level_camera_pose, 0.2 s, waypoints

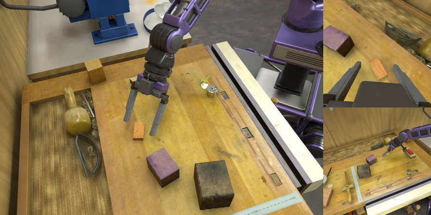R -90 609 436, -34 79 -51, -83 1 56, 80. Camera 649, -4 78 63, 100 5 0
R477652359466579449417501556080

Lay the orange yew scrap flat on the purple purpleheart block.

R478652358459579455427500568080
